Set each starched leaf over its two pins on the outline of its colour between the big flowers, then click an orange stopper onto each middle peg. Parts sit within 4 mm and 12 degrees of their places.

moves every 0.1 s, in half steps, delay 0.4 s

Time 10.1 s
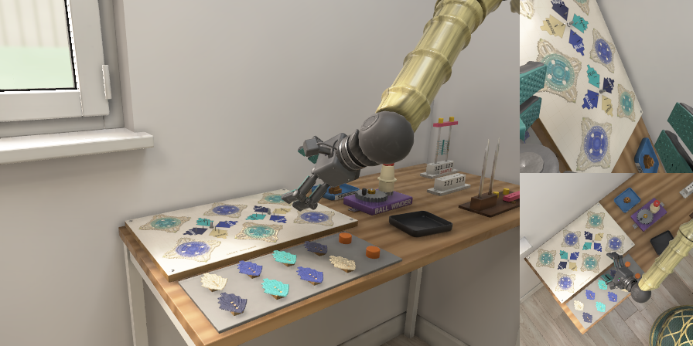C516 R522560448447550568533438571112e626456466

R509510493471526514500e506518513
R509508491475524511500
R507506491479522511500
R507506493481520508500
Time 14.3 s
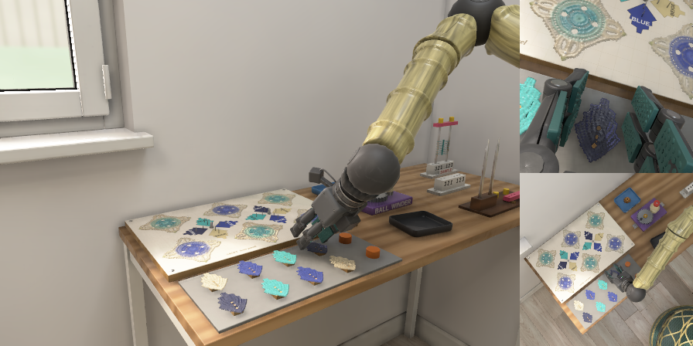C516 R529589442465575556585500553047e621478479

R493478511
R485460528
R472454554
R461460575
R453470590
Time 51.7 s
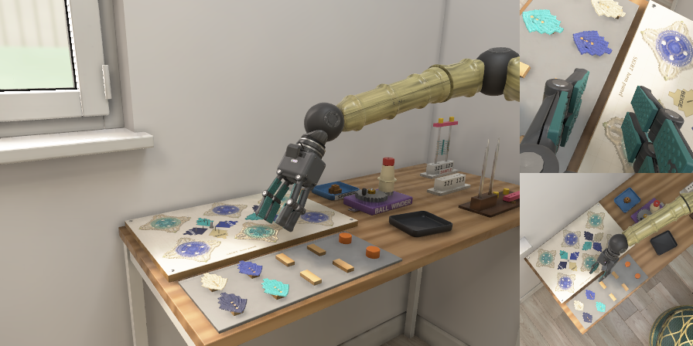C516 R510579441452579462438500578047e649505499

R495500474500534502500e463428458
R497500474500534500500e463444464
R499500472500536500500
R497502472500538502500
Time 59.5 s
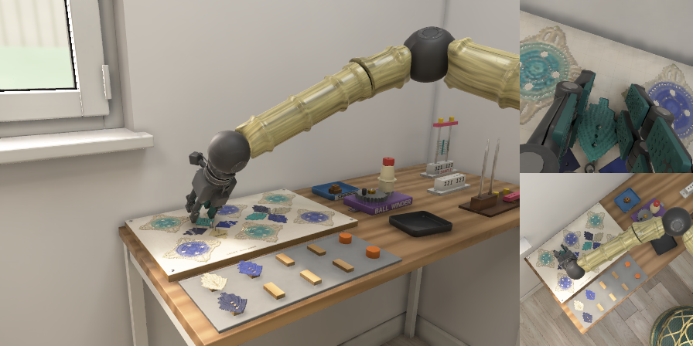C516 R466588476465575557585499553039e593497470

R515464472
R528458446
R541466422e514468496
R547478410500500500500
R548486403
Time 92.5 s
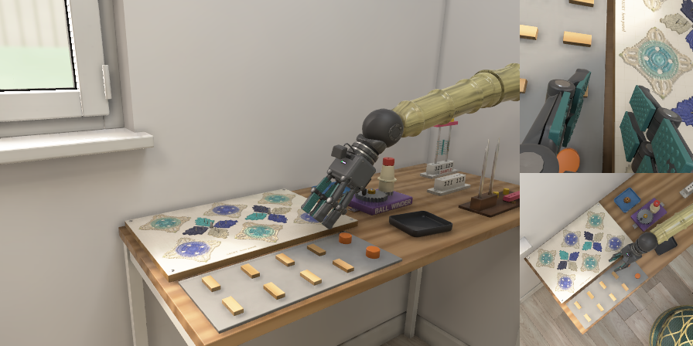C516 R536581451438576481470500595044e681509501

R522510499500522500500
R514510498500516500500
R508508499
R504506500500504500500
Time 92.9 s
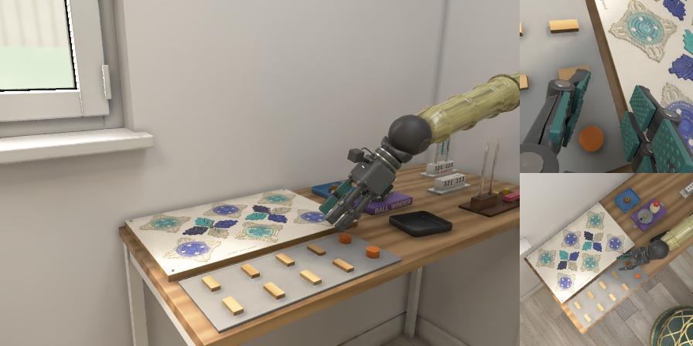C516 R543582451435576496494500600044e688512501

hold
hold
hold
R502506500
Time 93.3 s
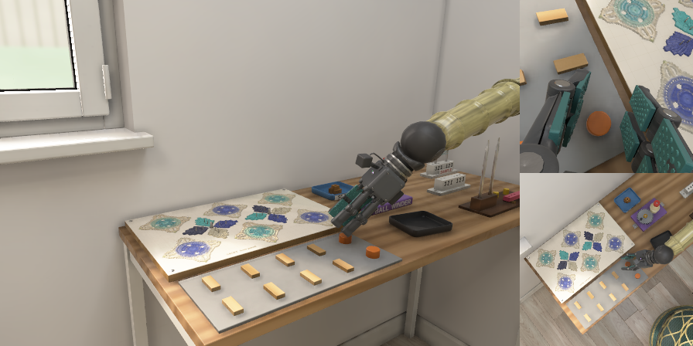C516 R548584451434575506509500600044e690514502

R502512502502500498500
R502516502
R500518500
R500514498
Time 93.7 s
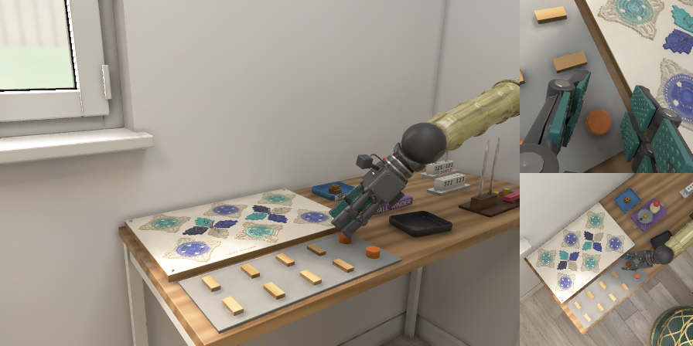C516 R548585451434575506510500600044e689514502

R500508498
hold
hold
R500500500500500500471
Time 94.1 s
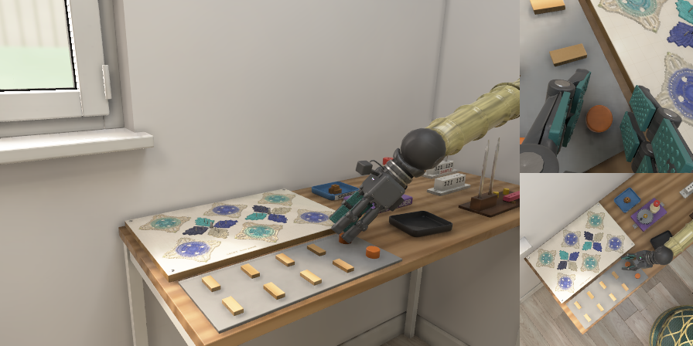C516 R548589452435576507510499600044e689515502

hold
hold
hold
hold
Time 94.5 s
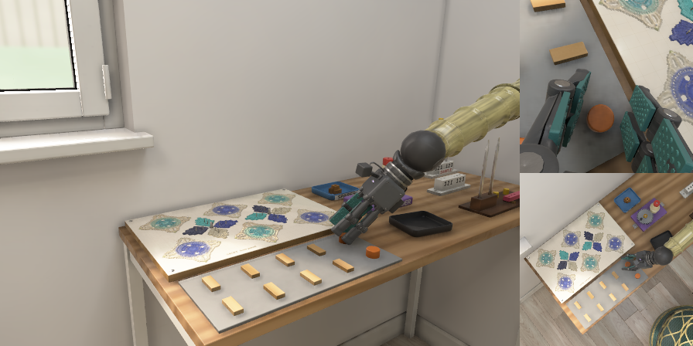C516 R548589451435576507510500600044e688515502

hold
R490480501500502500500
R474462503500504500500
R446456507500506500500
R423460512500510500500
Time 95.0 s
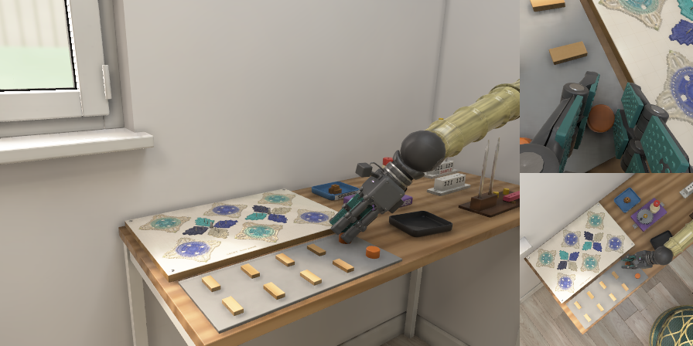C516 R548589452435576507510500600027e688515502

R411468515500512500500
R407476518500512500500e408474493
R405482518502512502500e410482493
R403488516502512502500e406484487
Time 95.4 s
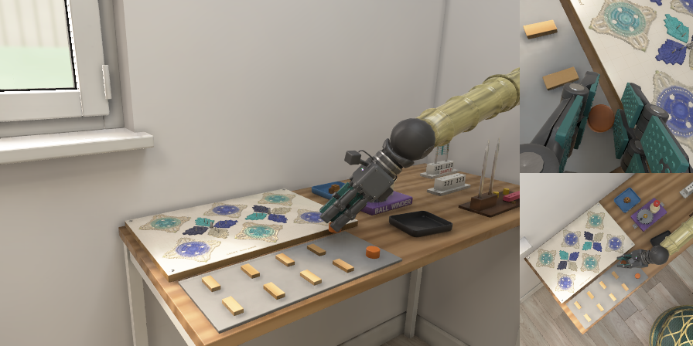C516 R540582453435576509514500599026e683511502

R401490516500514502500
R403492518500514502500
R403496518500512502500
R401500518500512500500
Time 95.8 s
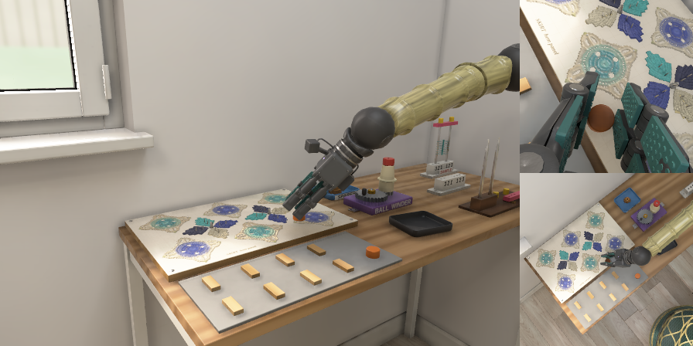C516 R520577457437576515523500597026e663504500

R401504518502512500500
R403506516502512502500
R413512515500512502500e422516475
R427516513500510502500
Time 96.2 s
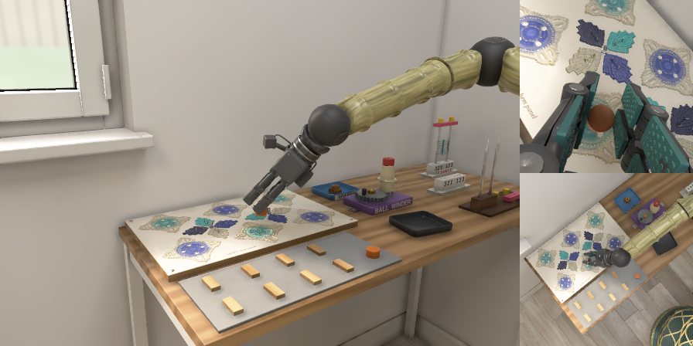C516 R499576461438576520532500595026e643501496

R449520510502506502500
R468518506502504502500
R484512504
R494510503
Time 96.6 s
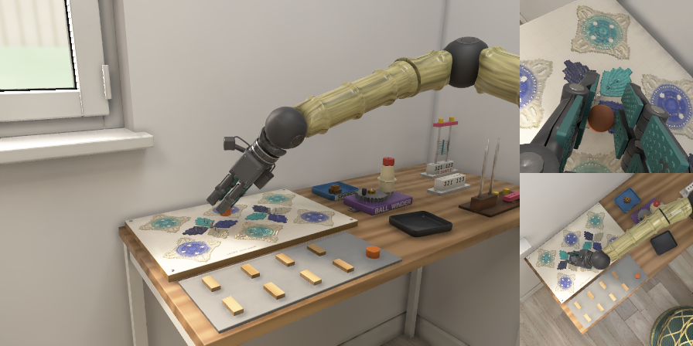C516 R479578465440576526540500592026e623501490

hold
hold
hold
R500504500500500498500
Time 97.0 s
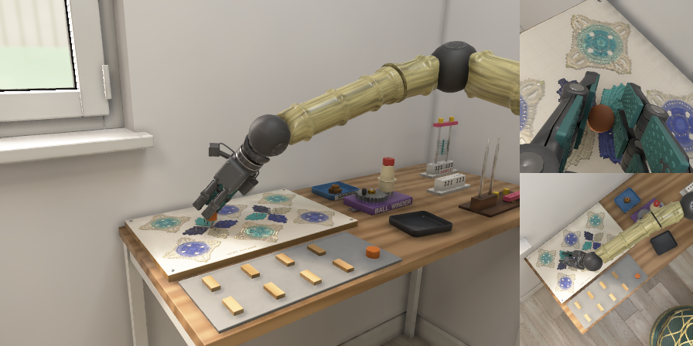C516 R472581466441575528542500591026e616504487

R498508500
R498508500
R500508500
R500510500
R500514500
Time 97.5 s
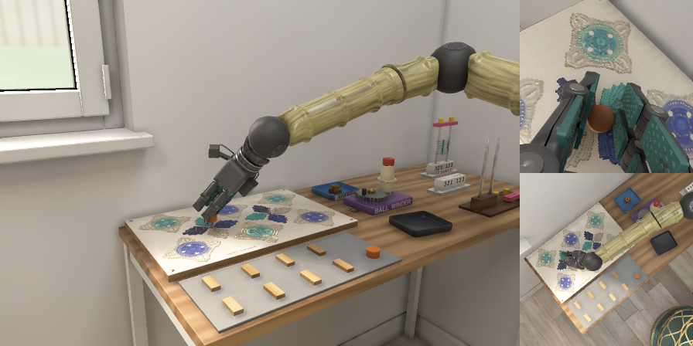C516 R472582466441576528542500591026e615504487

R500512500
R500510500
hold
hold
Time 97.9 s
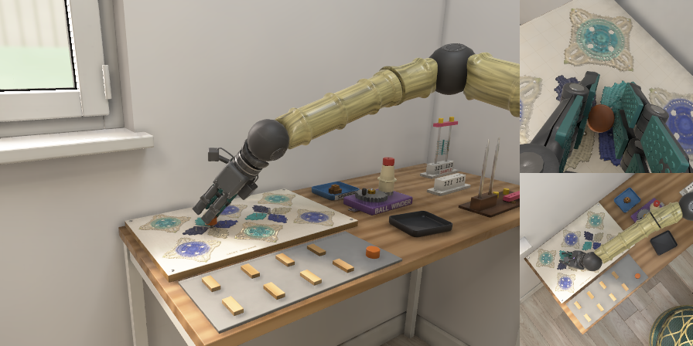C516 R472584466441576528542500591026e615505487

R500508500498500498510
hold
hold
hold
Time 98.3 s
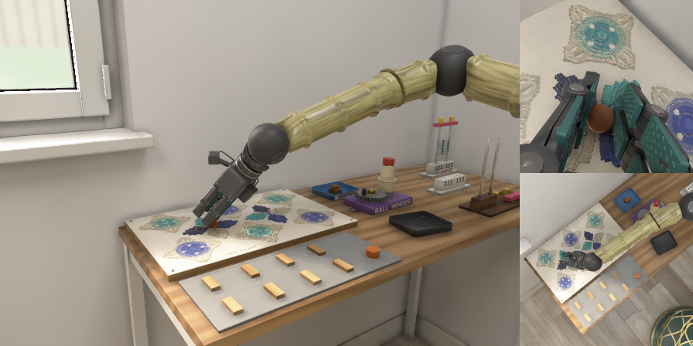C516 R472586466441575528542500591026e615506487

R498486498
R496470499
R498468500502500500475
R500482500
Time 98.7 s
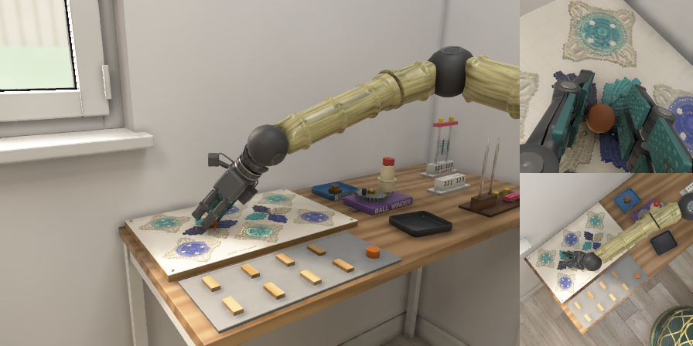C516 R472587466441576527542500591037e614506487

hold
hold
hold
hold
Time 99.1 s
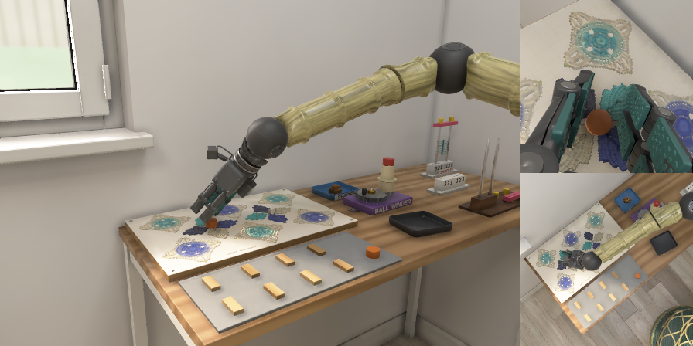C516 R472582466441576528542500591037e615504486

R500504498
R498516500
R496524500
R496524500
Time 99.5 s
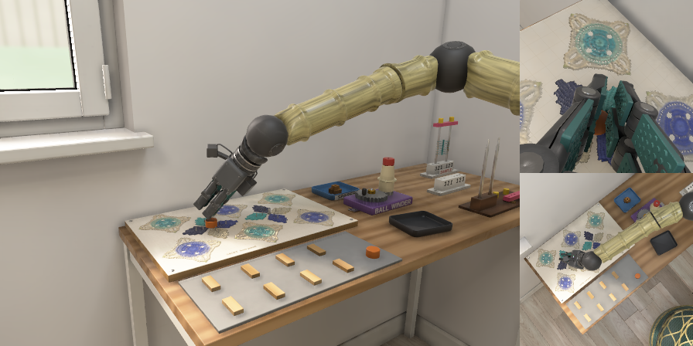C516 R472582467441576528542499591012e615504486

R494530501
R494532503
R494532503
hold
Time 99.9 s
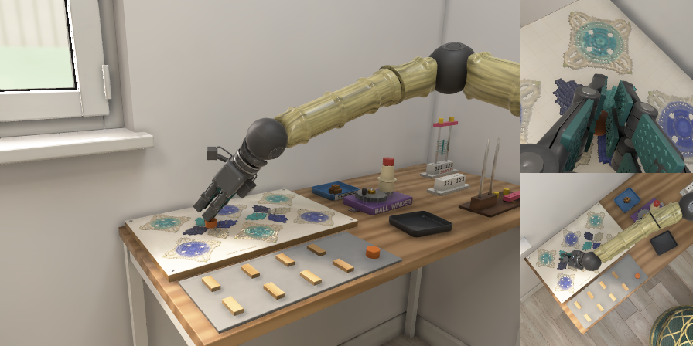C516 R471583467441576528542499591012e614505486

R494526503
R498514502
R500502500
R502492500
R502486498500500500525
hold
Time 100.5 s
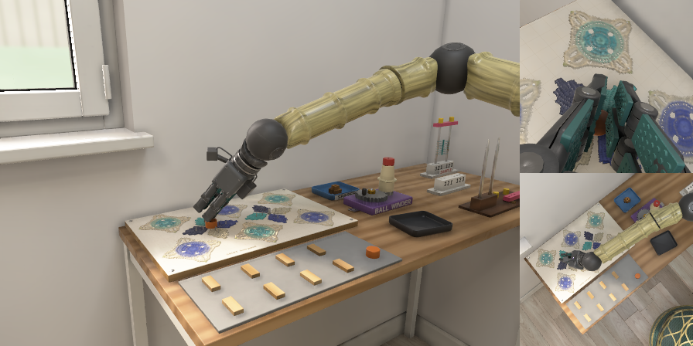C516 R471584467441576528542499591012e614505486

hold
hold
R500508500
R502520498
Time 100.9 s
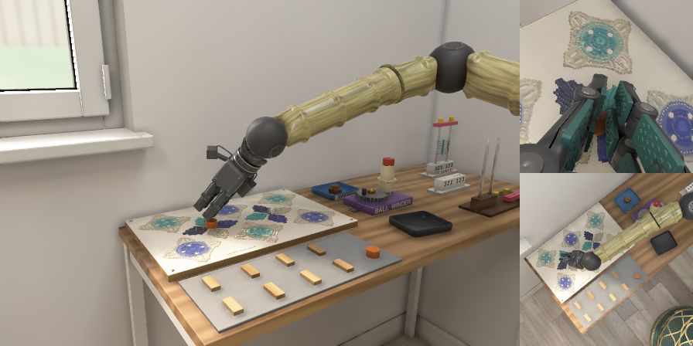C516 R472583467442576528542499591012e614504486

R502524498
R502516498
R502504500
hold
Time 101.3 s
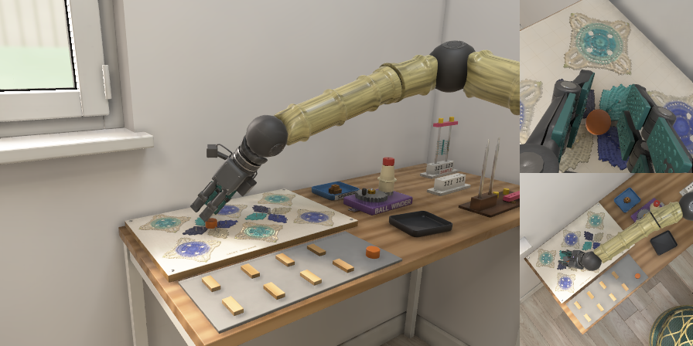C516 R472582466441576528542499591037e614504486

hold
R498500498500500500478
hold
hold
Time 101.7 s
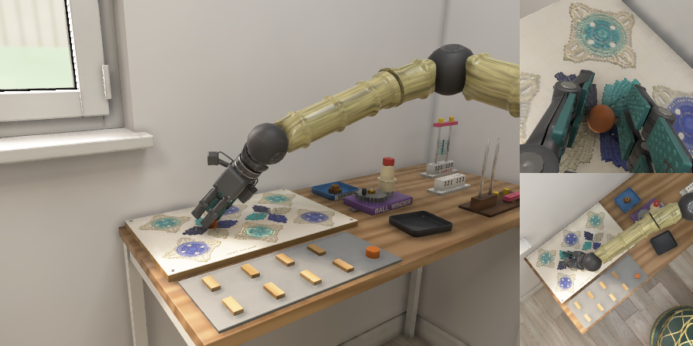C516 R472586466442576528542499591037e614505487

hold
hold
hold
R500496500
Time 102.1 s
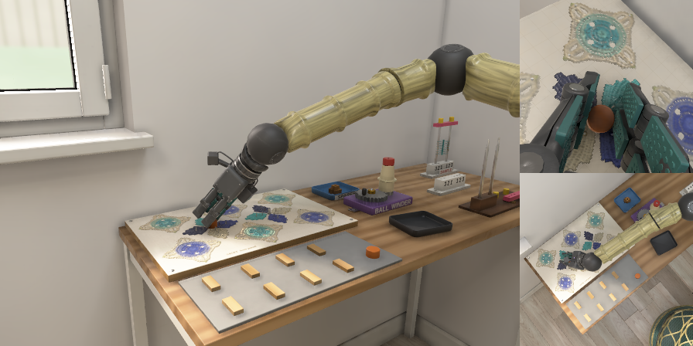C516 R472586466442576528542499591026e614505486

R500494500
hold
R500492498
hold
hold
R500492498500500502512
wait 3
R508496499500500500506
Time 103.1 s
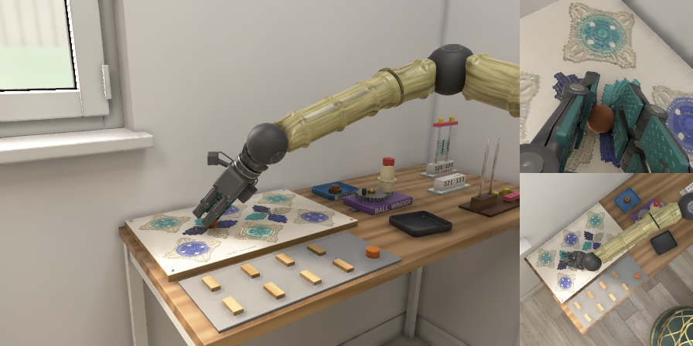C516 R472586466442576528542499591026e614505486

R523478493500496500500
R546466482500490500500e547486518
R569470473500486498500e566488526
R585480469500484498500
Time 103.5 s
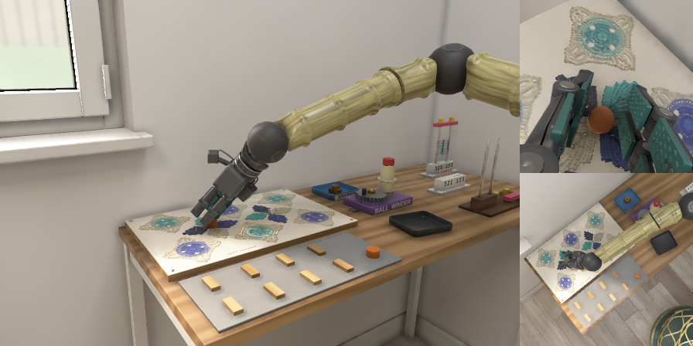C516 R472585466441576528542500591041e614505487

R593488466500482500500
R596492464498480500500
R594496464498480498500
R596500464500480498500
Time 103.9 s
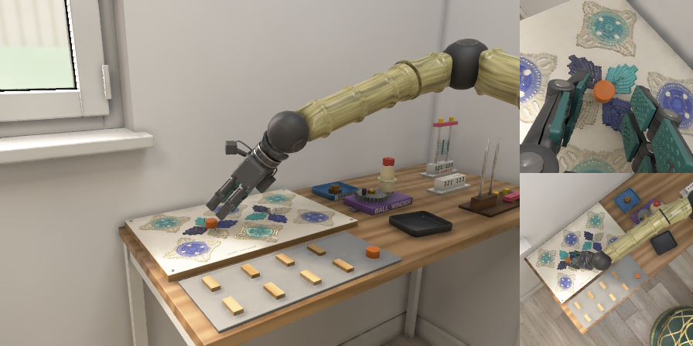C516 R484579462439576523535499594044e624502490

R596502464500480498500
R596504464498480498500e589516519
R596506464498480498500
R596510464500480498500
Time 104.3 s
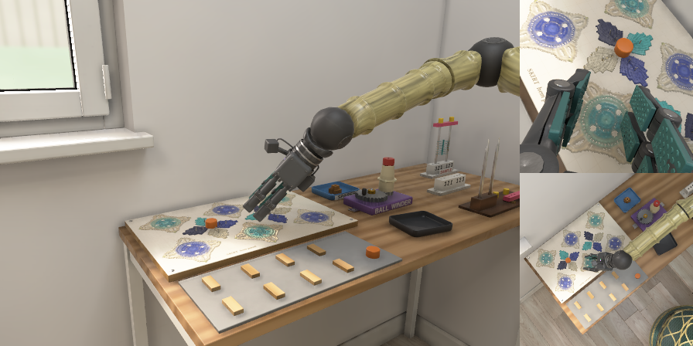C516 R504577454436576514521500598044e642501496

R596510464500480498500
R596512462500480498500
R596514464500480498500
R591516467500482498500e589534503
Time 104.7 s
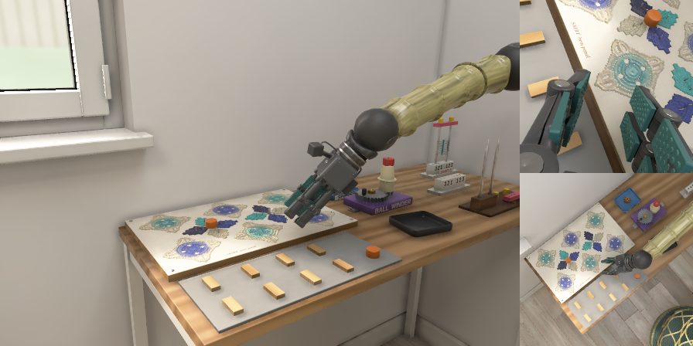C516 R525578447435576505507500600044e662503500

R579518470498484498500
R563518474498486498500
R544516482500490498500
R527516489500494498500
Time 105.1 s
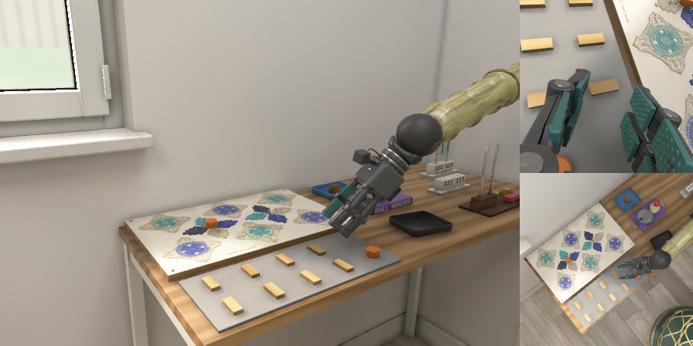C516 R545580439435576496493499600044e681508501

R511512495
R504506498
hold
hold
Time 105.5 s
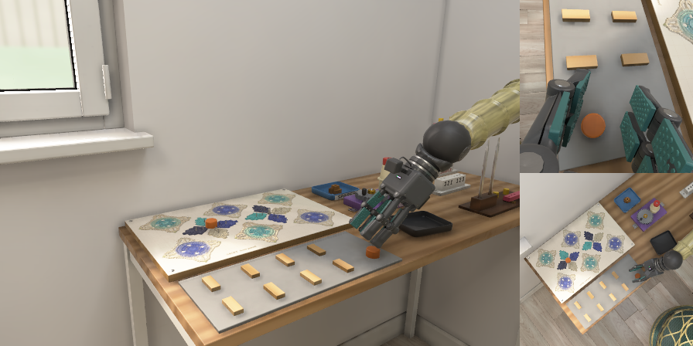C516 R558584435436576490484500599044e695514501

R502506500
R502514500
R502518500
R500516498
R500512498
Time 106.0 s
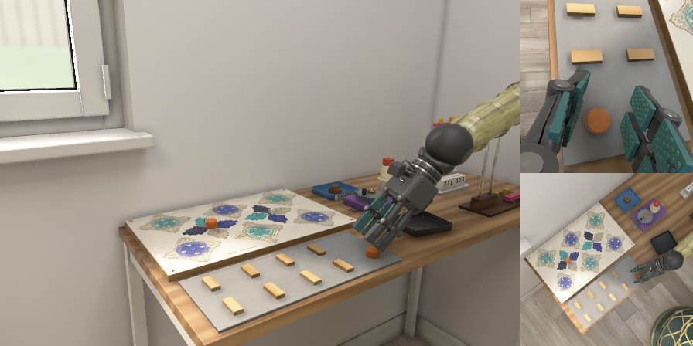C516 R559585434436576489483500599044e696515501

R500508498
hold
R500500500
R500500500502500498471
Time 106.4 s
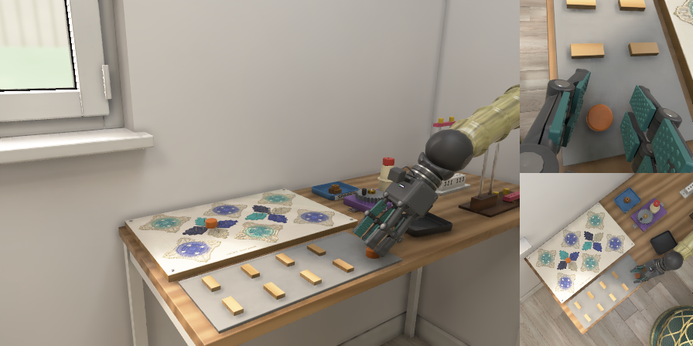C516 R559588434436576489483500599044e695516501

hold
R500500498500500500500
hold
hold
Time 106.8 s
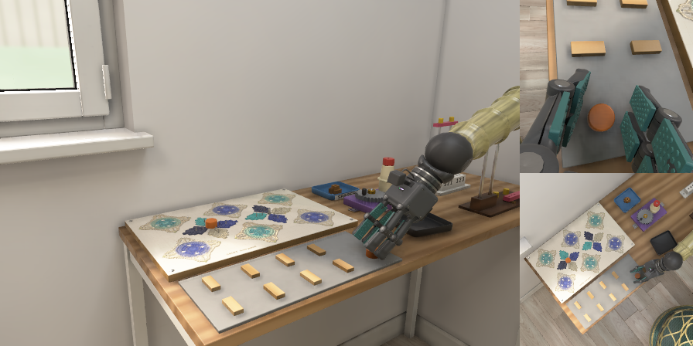C516 R559589434436576489483500599044e695516501

hold
R489478509500504500500
R477458523500508500500
R459454541500516500500
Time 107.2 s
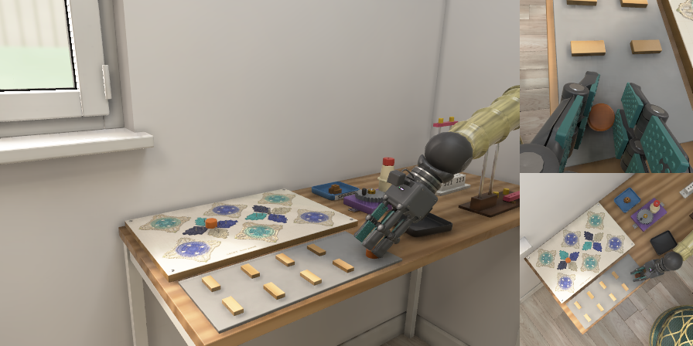C516 R559589434437577489483500599026e695516501

R439460560500524500500
R428468571500528500500
R423476578502530500500e444480503
R423482578502530502500
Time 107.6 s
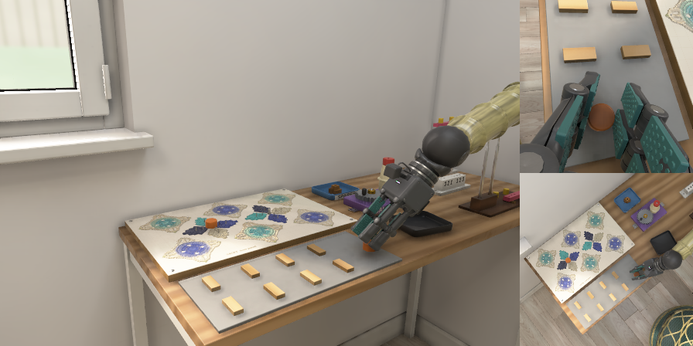C516 R557585437436577491486500599026e694514501

R421488578500532502500
R421492578500532502500
R423496578502530502500
R423502578502530500500
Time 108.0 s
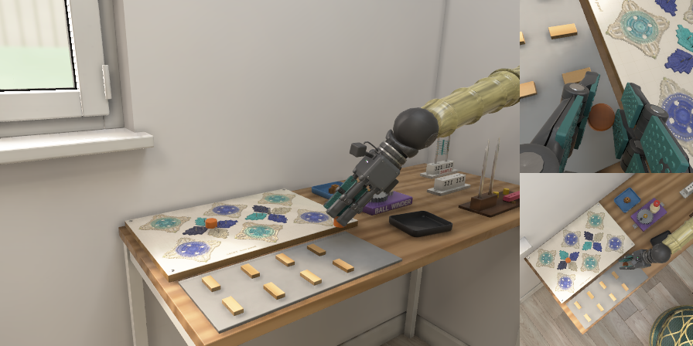C516 R545579449436577501503501600026e685508501

R425506578502532500500e425496495
R430512571502528502500
R441516558502524502500
R459518543502518502500
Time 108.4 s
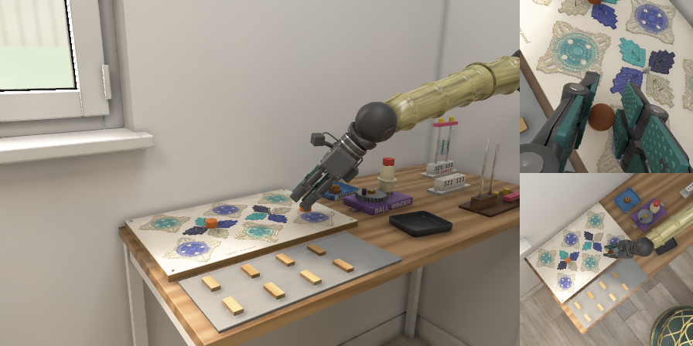C516 R526576469438577517528501596026e670504501

R473520528500512500500
R487516512
R497510504
R500504500
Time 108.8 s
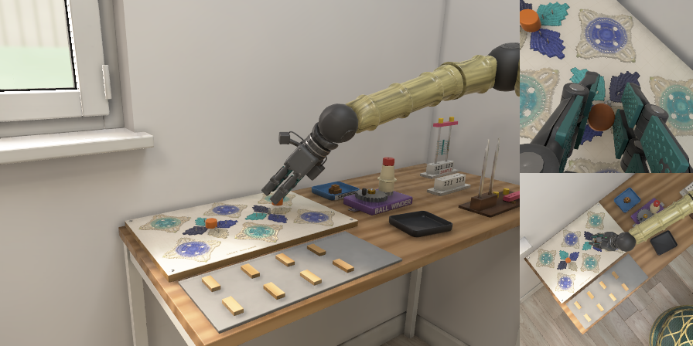C516 R512578483443577529545500589026e655504499

hold
hold
R500502500
R500506500502500500500
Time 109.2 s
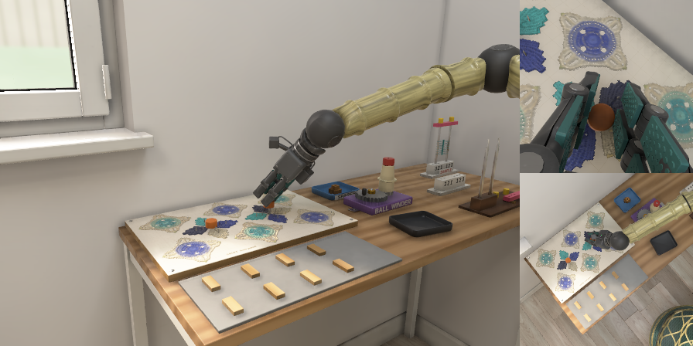C516 R507582488445577533552500586026e650505499

R500508500
R500508498
R500510498
R500514500
R498514500
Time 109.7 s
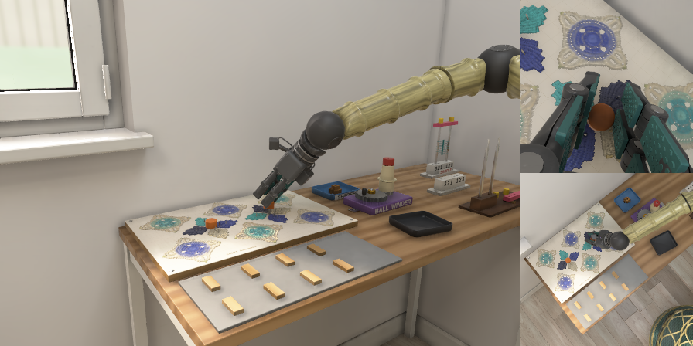C516 R507583488445577533551500586026e650505499

R500512500
hold
hold
R498506500500500500510
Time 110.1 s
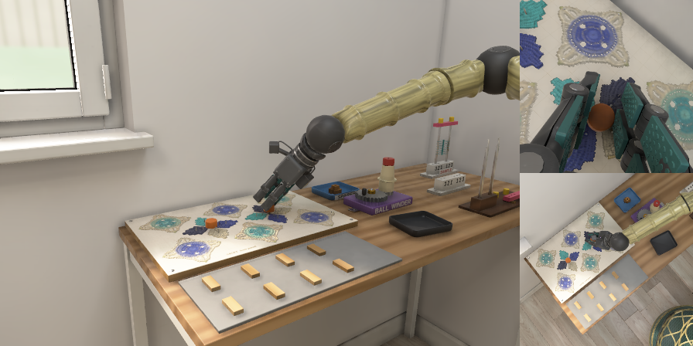C516 R507585488445577533551499586026e650506499

hold
hold
hold
R500494498
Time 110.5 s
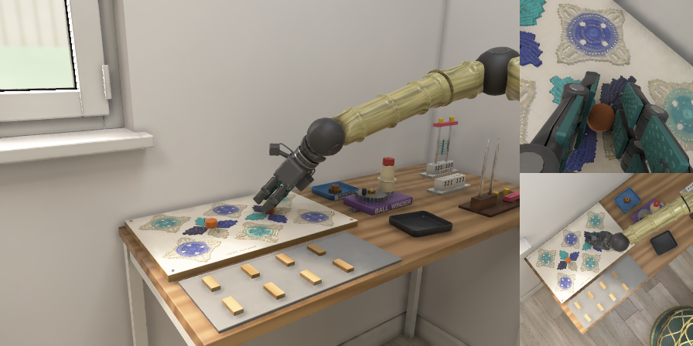C516 R507586488445576534551499586026e650506499

R498478500
R496466500
R498474500
hold
